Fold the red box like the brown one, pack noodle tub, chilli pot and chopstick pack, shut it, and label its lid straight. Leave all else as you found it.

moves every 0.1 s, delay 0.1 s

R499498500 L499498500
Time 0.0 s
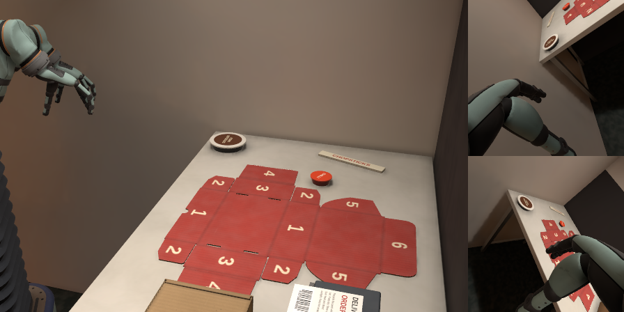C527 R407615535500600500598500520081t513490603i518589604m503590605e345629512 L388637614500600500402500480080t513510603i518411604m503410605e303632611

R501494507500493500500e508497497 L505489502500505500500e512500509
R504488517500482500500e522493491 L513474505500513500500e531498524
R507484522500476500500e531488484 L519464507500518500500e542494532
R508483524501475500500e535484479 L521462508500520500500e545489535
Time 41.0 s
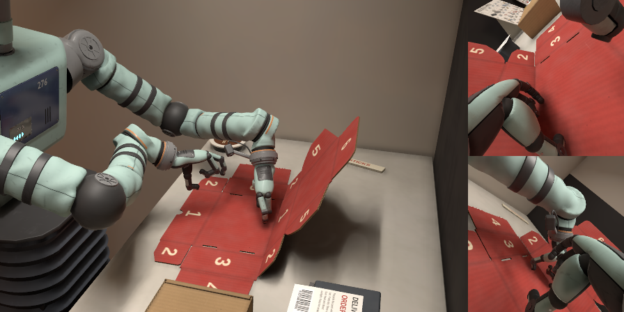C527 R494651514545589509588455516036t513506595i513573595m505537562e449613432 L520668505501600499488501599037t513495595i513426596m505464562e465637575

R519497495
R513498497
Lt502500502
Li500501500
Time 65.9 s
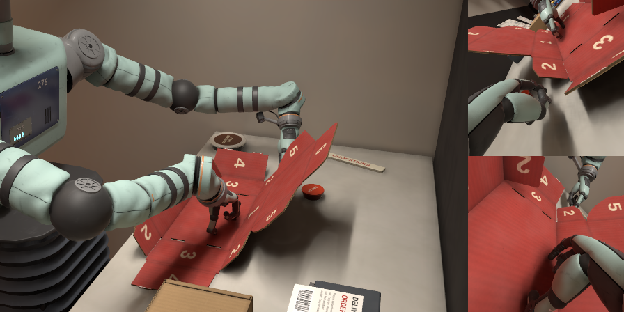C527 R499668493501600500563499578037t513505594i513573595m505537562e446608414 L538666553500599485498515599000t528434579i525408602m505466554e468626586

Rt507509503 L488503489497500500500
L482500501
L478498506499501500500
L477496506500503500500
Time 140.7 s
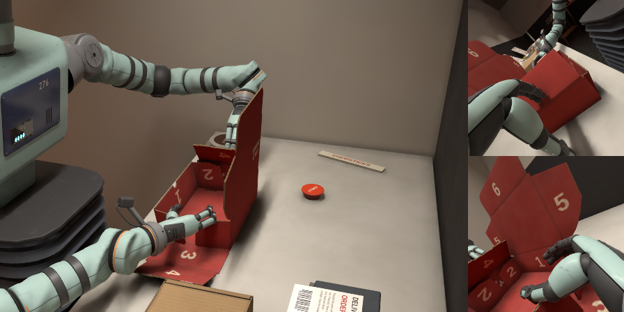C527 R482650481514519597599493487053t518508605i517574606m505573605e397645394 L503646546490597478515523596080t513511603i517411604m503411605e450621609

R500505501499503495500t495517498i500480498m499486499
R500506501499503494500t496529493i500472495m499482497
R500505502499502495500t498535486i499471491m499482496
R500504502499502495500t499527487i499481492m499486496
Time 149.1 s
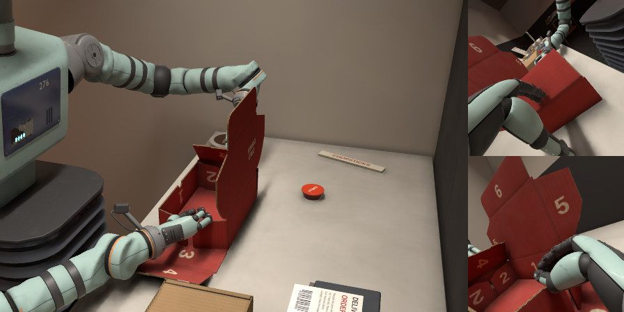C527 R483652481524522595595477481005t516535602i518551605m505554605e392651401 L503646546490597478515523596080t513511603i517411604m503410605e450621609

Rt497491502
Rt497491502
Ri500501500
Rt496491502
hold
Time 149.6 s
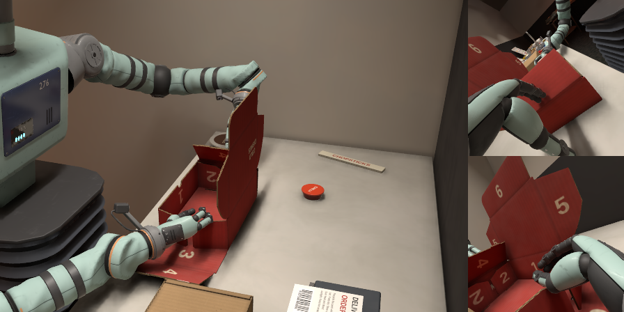C527 R483652481524522595595477481008t517533603i518554605m505555605e392651401 L503646546490597478515523596080t513511603i517411604m503410605e450621609

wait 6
Ri500501500
Rt496492501
hold
hold
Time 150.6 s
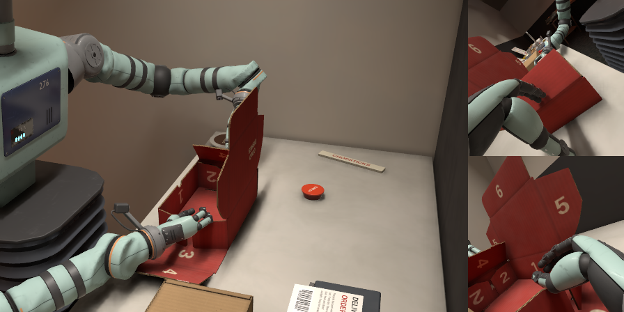C527 R483652481524522595595477481009t516533603i518555605m505555605e392651401 L503646546490597478515523596080t513511603i517411604m503410605e450621609

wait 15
Lm501499500
hold
hold
hold
Lm500499500
hold
hold
hold
hold
hold
hold
hold
hold
hold
hold
hold
Lm499499500
hold
hold
hold
hold
hold
hold
hold
hold
Lm500500499
hold
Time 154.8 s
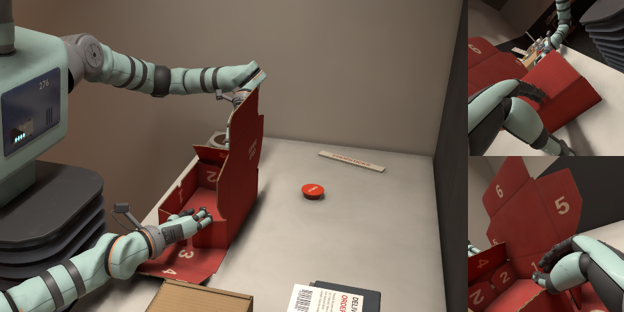C527 R483652481524522595595477481010t516532603i518555605m505555605e392651401 L503646546490597478515523596080t513511603i517411604m503410605e450621609

hold
Lm500500501
L499499499499501500500t500493502i500505502m500504501
L498501495491506499500t500487502i500513502m500510501
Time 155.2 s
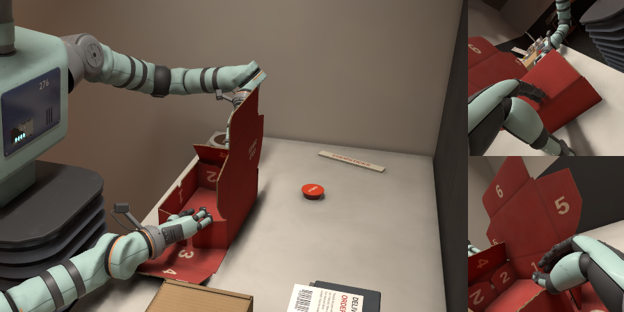C527 R483652481524522595595477481010t516532603i518555605m505555605e392651401 L503646546490597478516524596080t513509603i517412604m503411605e450622609

L498503491482512498500t500484501i500515501m500512500
L498505490479509500500t500488500i500511500m500511500
L498507491481503504500t500491500i500509500m500512500
L496507490485501504500t500489500i500511500m500512500
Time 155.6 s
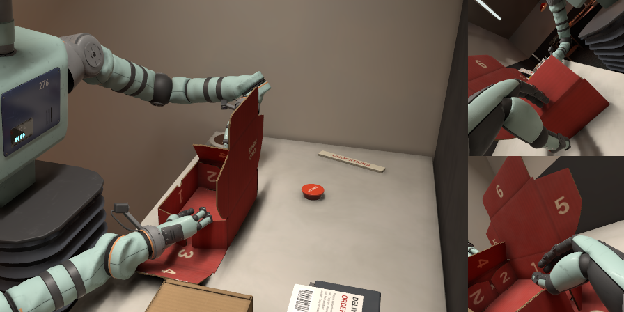C527 R483652481524522595595477481011t516532603i518555605m505555605e392651401 L502648541484586452526550583053t513493605i517428606m503427605e450630604

L494505486490500503500t500494500i500510500m500511500
L494504483t500496500i501504500m500505500
L494503482501500500500t500497500i501502500m500503501
L494504483506500498500t500497499i500504499m500499501
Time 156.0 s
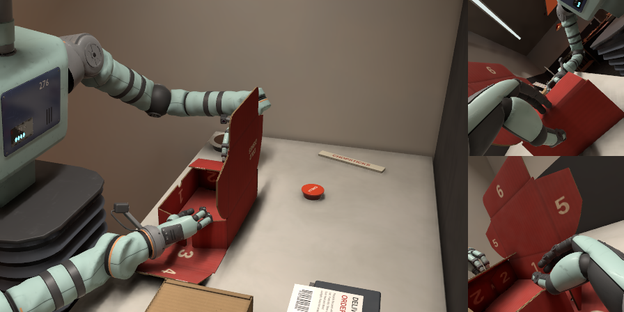C527 R483652481524522595595477481011t516532603i518555605m505555605e392651401 L500649535482581444524559577036t513486605i518436606m503437604e449634601

L495504485511500497500t500494499i500506499m500501500
L496503489515500496500t500496499e505497498
R499504501 L497503492516500495500t500495500i500505500m501503500
L497505494514500496500t500500501i500497501m500500501
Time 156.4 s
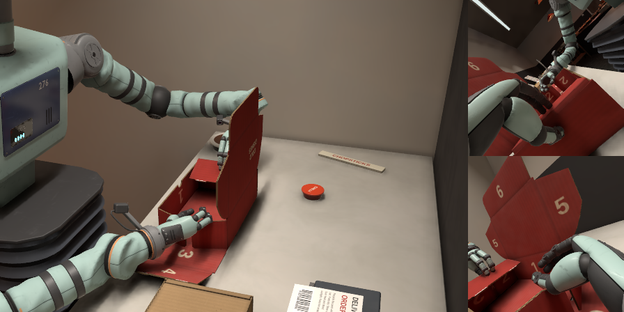C527 R483652481524522595595477481011t516532603i518555605m505555605e392651401 L499651530488591461527541587031t513484604i518442605m503439605e451633600

L498507496511500497500i500495501m500499501
L498509497509500498500t500499500i500495500
L499509498508500498500
L499510499506500498500t500497500
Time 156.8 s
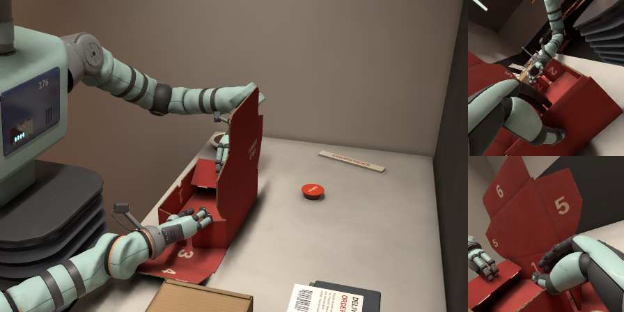C527 R483652481524522595595477481011t516531603i518555605m505555605e392651401 L498655530491596474529527592037t513486605i518436605m503437605e452631600

L499511501t500496499
L500512502t500496499i500501500m500501500
L500513503501500500500t500496499i500502500
L500512503500500500500t500496500m500502500
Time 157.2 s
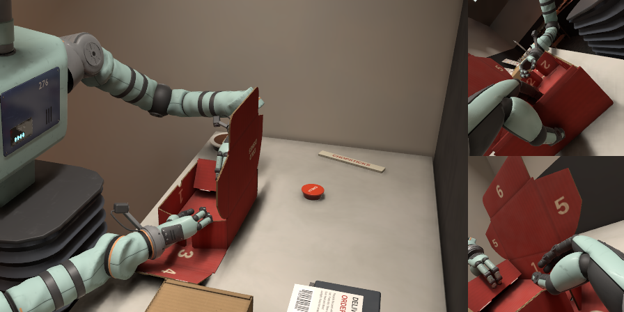C527 R483652481524522595595477481011t516531603i518555605m505555605e392651401 L498660531492597476529525592034t513483604i518437605m503437605e451633599

L500510502t501492499i500505499m500504499
L500505501499500500500t501488498i500507499m500505499
Lt500493499i500505499m500503499
Lt500496500i500503500m500503500
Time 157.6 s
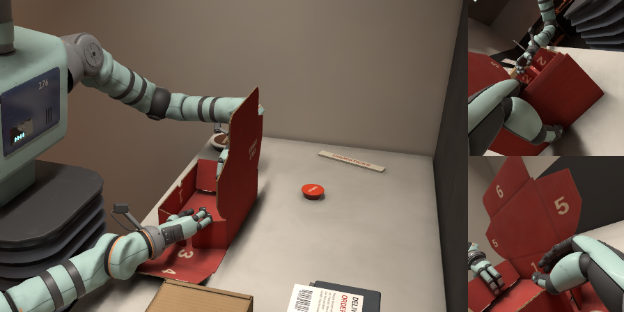C527 R483652481524522595595477481011t516531603i518555605m505555605e392651401 L499663531492596475529526592028t513479604i518439605m503438605e450635599

Lt500498500i500502500m500502500
Lt500497499m500503499
L500501501499500500500t501484496i499511498m500507498
L500501503498500501500t503471489i499520494m501511496
L500500503t504465483i499524491m501514495
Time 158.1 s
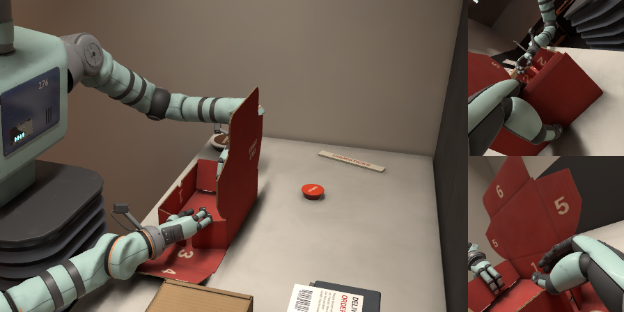C527 R483652481524522595595477481011t516531603i518555605m505555605e392651401 L499664532491596474529528592018t512474603i517444604m504443604e450635599

L500499501
L500498500t505469484i499522491m500512496
L499498499
L499497499i501519492
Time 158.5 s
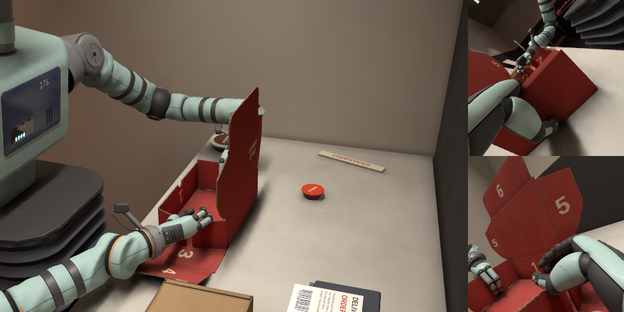C527 R483652481524522595595477481011t516531603i518555605m505554605e392651401 L499664533491596474529527592008t512470602i514449603m504448603e450635599

L500498500m500507497
hold
hold
L500498500
L500499500
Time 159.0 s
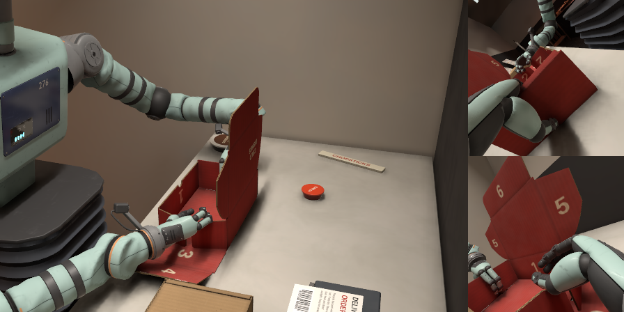C527 R483652481524522595595477481011t516531603i518555605m505555605e392651401 L499664533491596475529527592007t512469602i514450603m503449603e450634599

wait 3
L499498500t504473485
L499496500
L500495500
L500495500
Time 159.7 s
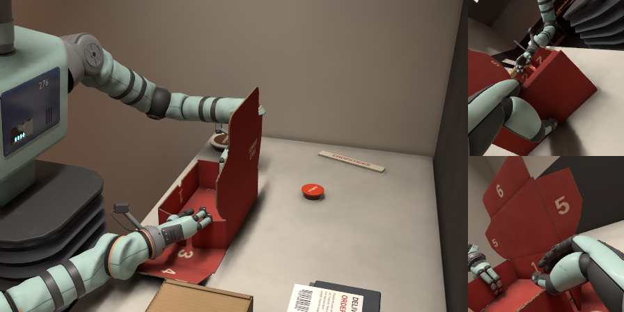C527 R483652481525522595595477481011t516531603i518555605m505555605e392651401 L499664533491596475529526592007t512469602i514450603m503449603e450634599

hold
hold
L499499500
L499500500
L499501500
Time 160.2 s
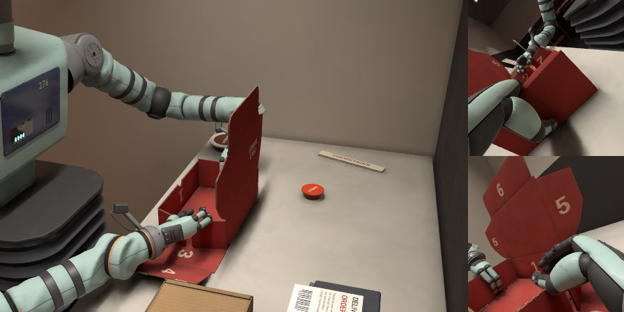C527 R483652481525522595595477481011t516531603i518555605m505555605e392651401 L499664533491596475529526592007t511469602i514450603m503449603e450634599

L499501500
Li503518491
hold
hold
L499497500
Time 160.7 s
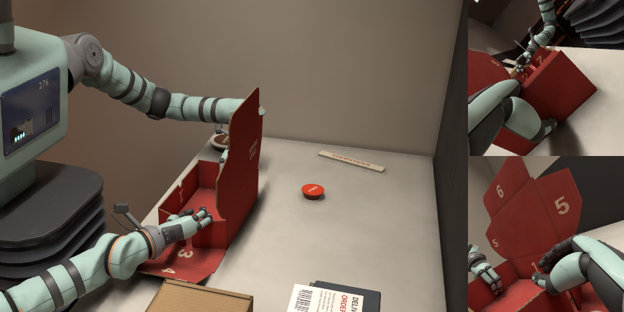C527 R483652481524522595595477481011t516531603i518555605m505555605e392651401 L499664533491596475529527592007t511469601i514450603m503449603e450634599

L499495500
L499494500
L500494500
L500496500
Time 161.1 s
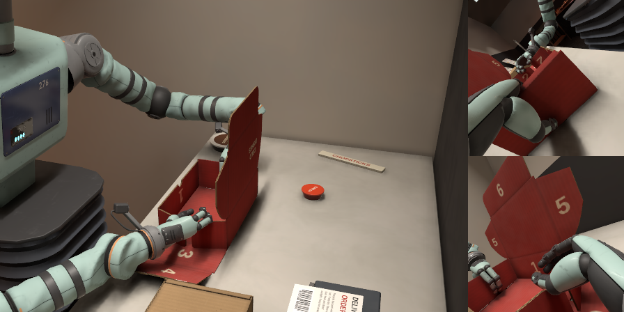C527 R483652481525522595595477480011t516531603i518555605m505555605e392651401 L499663533491597475529526592007t511469602i514450603m503449603e450634600

hold
L499499500
L499500500
L499501500
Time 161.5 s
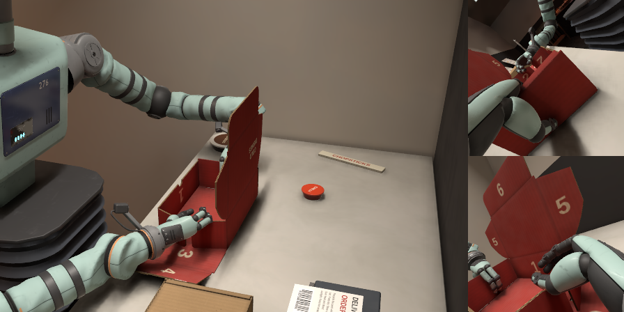C527 R483652481525522595595477480011t516531603i518555605m505554605e392651401 L499664533491597475529526592007t511469602i514450603m503449603e450634600

L499502500
Lt504473485
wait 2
L499500499t502479491i503514494m500504499
L499501500t501484494i503511496m500502499
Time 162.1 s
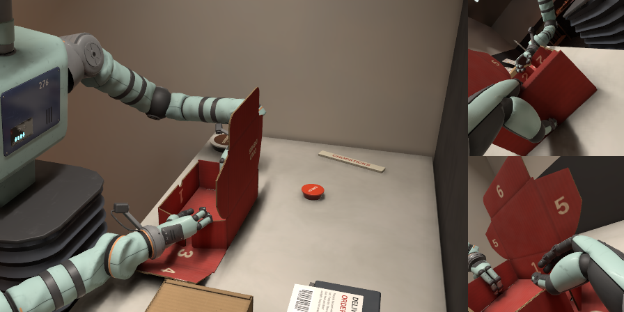C527 R483652481525522595595477481011t516531603i518555605m505555605e392651401 L499664533491596475529527592007t511469601i515450603m503449603e450634599

L499503500t501488496i502507498m500501500
L499505500t500490497i500504499m500500499
L499507500500501500500t500491497i500503499m500499500
L499509500501501500500t500493498i500502499
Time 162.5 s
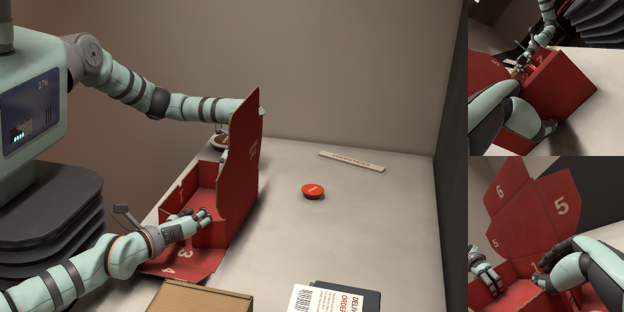C527 R483652481524521595595477481011t516531603i518555605m505555605e392651401 L499665533491596474529527592009t511470602i518449604m503448603e450634599

L499511499502500499500t503493498m501500500
L499512499504500499500
L498513499504501499500t502494499i500501500
L498514498504501499500t502492498i499503500m500502500
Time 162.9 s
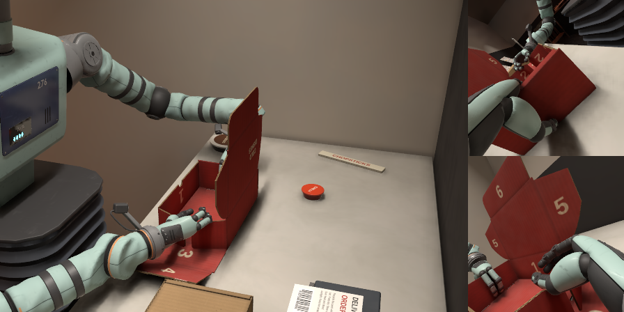C527 R483652481524522595595477481011t516531603i518555605m505555605e392651401 L500665533493597478529523593008t512469602i518450603m504447604e450634599

L498515498505500499500
L498516498506500499500m500503500
L498517497507500498500i500503499
L498517497507500498500
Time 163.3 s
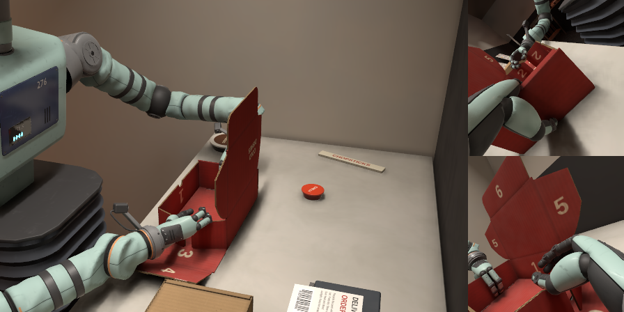C527 R483652481524522595595477481011t516531603i518555605m505555605e392651400 L500665534495598483529518594006t512468602i517451604m504449604e451633599

R501500499500500500500 L501500499500500500500i500504499
hold
Lt502492498m500503499
hold
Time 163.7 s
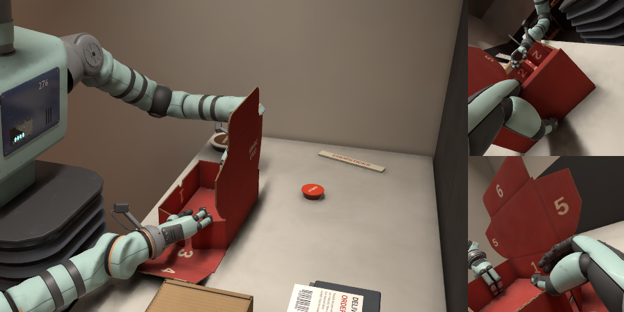C527 R483652481524522594595477481015t515527604i518555605m504554605e392651400 L500665533495598482529518594006t513469602i517451604m504450604e451633600

hold
L499500499500501501500i500504499
Rt498496501m499501501 L499498499499502501500t501491497
Rt498495501i500502500m499502501 L499498499498502501500
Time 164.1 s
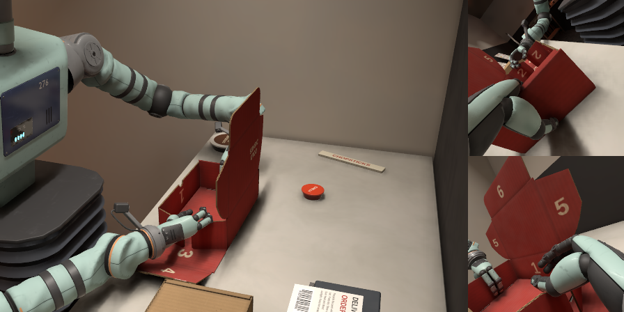C527 R483652481524522594595477481015t515527604i518555605m504555605e392651400 L500665533494598482531519593006t513469603i517451604m504450604e451633600

Rt498494500m499503500 L499498499496500501500t501490497
R498501501i500502500 L499498499495500501500m500502500
Rt498494500m499502500 L499499499496500502500t501489496
R498502501t497493501m499502500 L499500499t501488496m500501500
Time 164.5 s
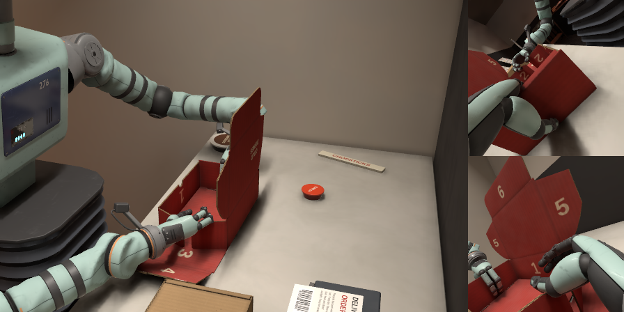C527 R483652481524522594595477481019t515525604i518557605m504557605e392651400 L500664533492597476530525592006t512470603i517451604m504451604e451633599

Rt497493501 L499501500t501489496
Rt496493501
Rt496493500 Lt502488496
Rt496493500
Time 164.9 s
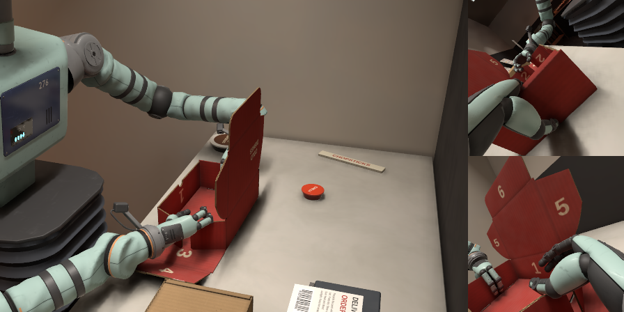C527 R483652481524522595596477481022t514523604i518557605m503558605e392650400 L500665533492597477530525592006t512470603i517452604m504451604e451633599

hold
Rt495494500
hold
Lt501491497i500502499
Rt495494501m500500501 L499500498498501500500t500497499i500501500
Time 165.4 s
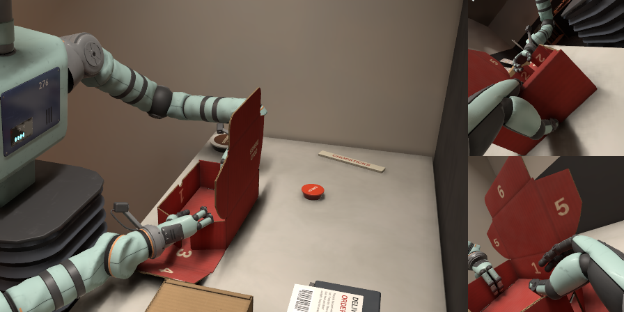C527 R483651481524522595596477481023t514521604i518557605m503558605e392650400 L500665533492597476530525592006t512470603i517451604m504451604e451633599

Rt494494501 L499500497498502500500t500501500i500499500m500499500
L499500497t500501500i500498500m500498500
L499499497t500501500i500498500m500497500
Li500498500m500497500
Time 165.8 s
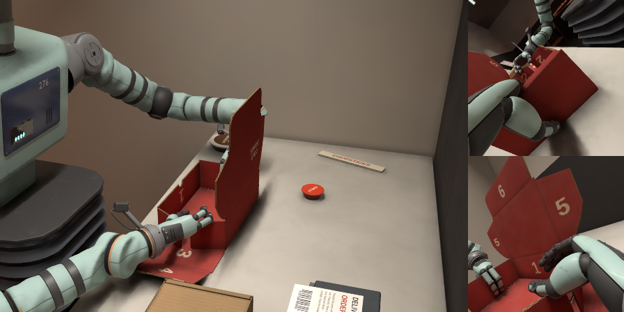C527 R483652481524522595596478481026t513519605i518557605m504558606e392650400 L500664532491596475532526591014t512475604i517449604m503448605e451634599

Rt494497499m499499499 Lt500500499i500498500
Lt500499499
Rt494497499 Lt500498499
hold
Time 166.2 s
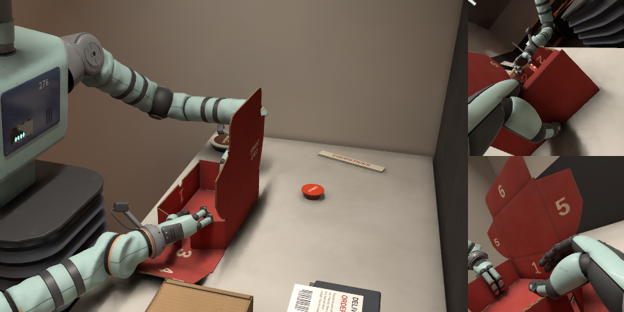C527 R483651481524523594596478481023t513521604i518557605m503557605e392650400 L500664532491596475532527591017t512476604i517446605m503447605e451634598

Rt495497499 Lt501501501i500500501m500502501
L500499500i500502501m500504501
R498503501 L500498501499500500500m500499500
R498504501 Lt500501500i500505500
Rt494495500 L500499501t500499500i500502500m500501499
R498504502 L500500501t501484495i500510496m500507498
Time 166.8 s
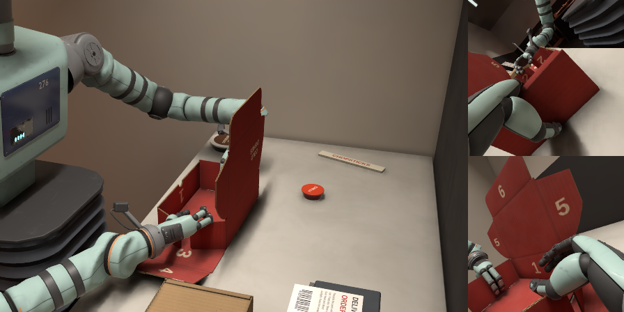C527 R483652481524522595596478481022t513522604i518557605m503558605e392650400 L500664532491596474532528591017t513477604i518448606m503446605e451634599

Rm500499500 Lt503470488i499518492m500512496
Rt493494500 L499500501t505464480i499523487m501514494
Li499518490m501509496
Lt505466481i499519490m500509496
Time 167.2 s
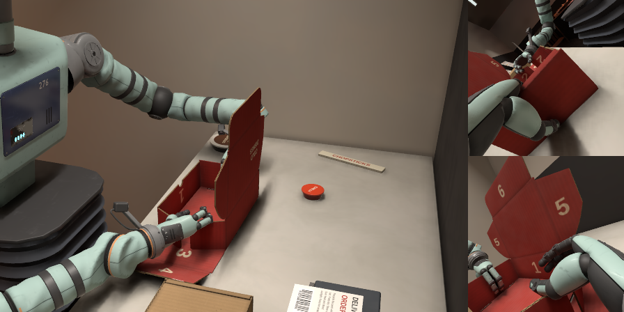C527 R483652481524523595596478482022t513522604i518557605m504557605e392650400 L500665533491596475532527591004t513471603i517455603m504454603e451634599

Rt493494500 Li499519490
Lt505467480m500510495
Rt493494500
Rm499500500 L499500500t505469483i498517491m501509495
Lt504475488i499513494m501507497
L499502501t503479491i499510495m501505497
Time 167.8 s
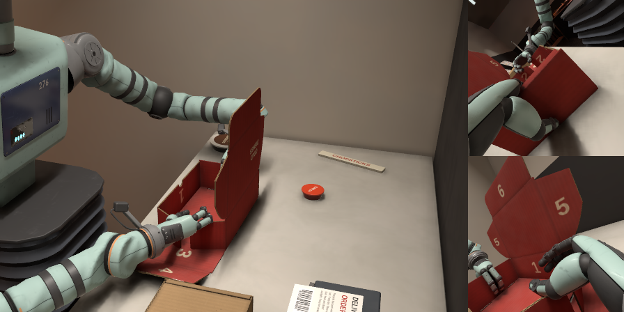C527 R483652481523523595596478482023t513521604i518557605m504557605e392650400 L500665533491597475532526591003t513470603i519455604m503454604e451634599

Rt493494500 L500504501t502482493i498508497m501504498
L499506501t502484494i497507497
Rt493494500 L499508501500501501500t501486495i498506498m500503499
Rt493495500 L499510501501501500500t502487496i499505498
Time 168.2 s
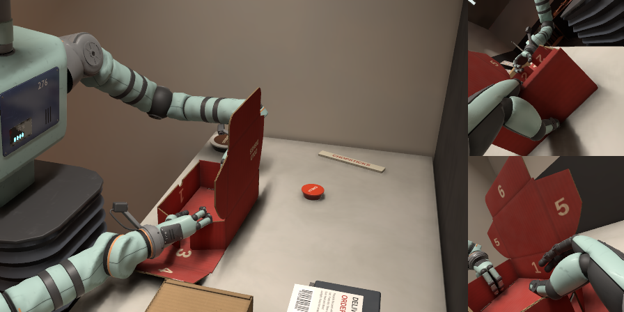C527 R483651481523523595596478482024t512521605i518557605m503558605e392650400 L500665533492597475532526591004t513471603i518454604m504453604e452634598

L499512500502500500500t501488496i500506498m500502499
L499513500503500500500t501489496
L499514499503500499500i500506498
L499515499504500499500t501490497
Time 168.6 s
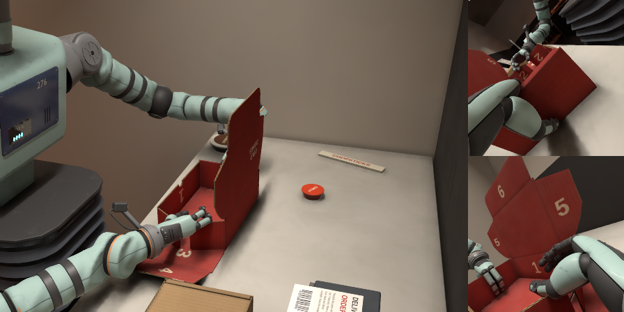C527 R483651481523523595596478482024t512521605i518557605m503558605e393650399 L500665533493598479532522592005t513470603i518453604m504452604e452633598

Rt494495499m500499500 L498516499505501499500t501491497m500503499
R501500500500500500500 L501500500500500500500i499506497
Rt495495499
hold
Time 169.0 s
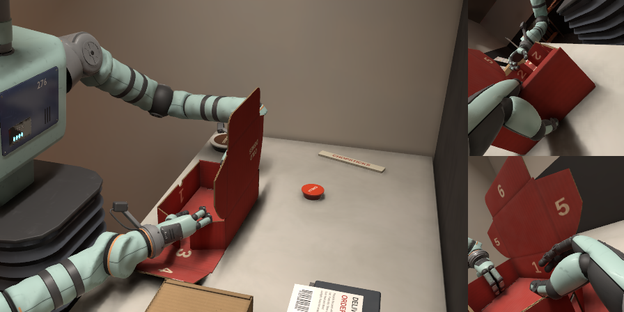C527 R483652481523524594596478482027t508518604i518557605m504557605e393650399 L501665533493598480532521592005t513470603i517452604m503452605e452633599

Rt500499500 Li500506498
Rt501500500
Rt502499500
Rt504505500i500497500m500499500 L499501500499500501500t501493498i500505498m500503499
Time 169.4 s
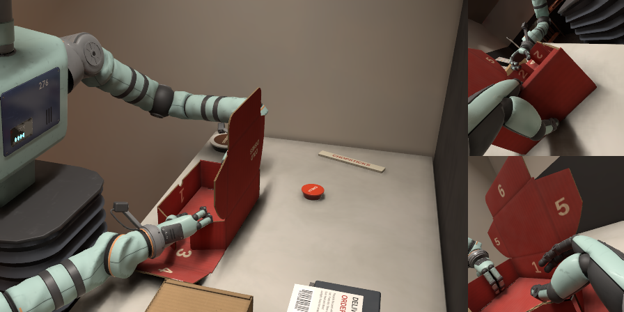C527 R483652481523523594596478482027t508517604i518557605m504557605e392650399 L501665533493598480532521592005t513470603i518452605m503452605e452633599

R499500500t504510499i500495499m500498499 L499499500497501501500t500494499i499504499m500502499
Rt503511498i500495498m500497499 L499499500497501501500t500495499i499503499
R499500500i500497499 L499499501497501501500t500495498i500502499m500501499
Rt501502500i500501500m500499500 L499499501497501501500t500495498
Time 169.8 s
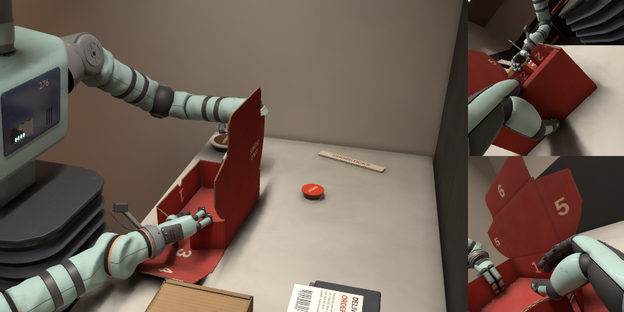C527 R483652481523523595596477482015t512526603i518552604m504555604e392650399 L501665533492597477533524591006t513471604i517452605m503452605e452633599

Rt500494502i500506502m499503501 Lt500495499i500501500
Lt500495499
Ri500503501m499503501 Lm500500501
Rt500497501
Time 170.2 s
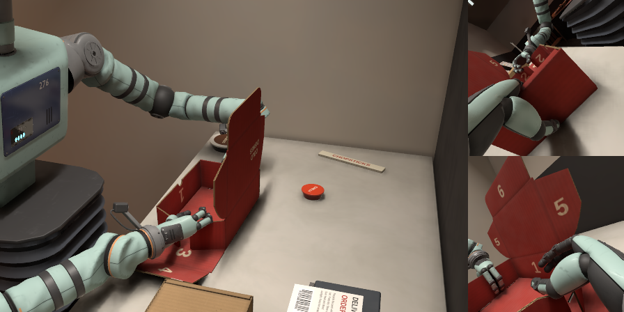C527 R483652481523523595596477482022t513523604i518557606m504558605e392650399 L501665533491597476533526591007t513472604i518452605m503452604e452633599

R499500501t500497500
Lm500501499
Rm499500500 L500501500t501494498i500502499
L500502501498500500500
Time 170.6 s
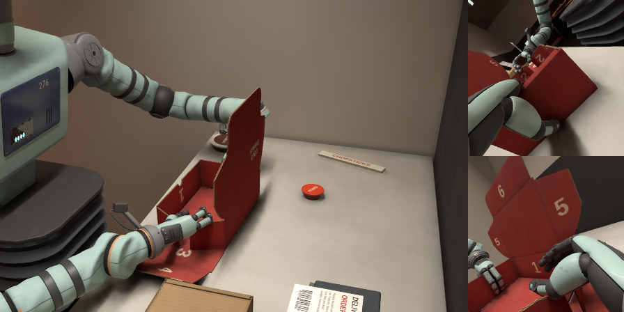C527 R483652481523523595596477482024t513521604i518557606m503559606e392650399 L501665533491597476533526591007t513472604i517452605m503451605e452633598

Rm499499500 L500504501
L499507500
Rm500499499 L499509500500500500500
L499511500502500500500
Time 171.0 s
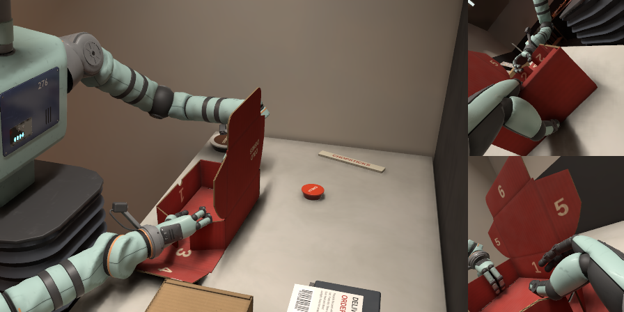C527 R482652481523523595596477482025t513521604i518557606m503559606e392650399 L501665533492597475533526591007t513472603i518452604m503452604e452633598

Rm500499500 L499511499503500500500
Rm500499500 L499511499503500499500
L499512499
Rt499500501
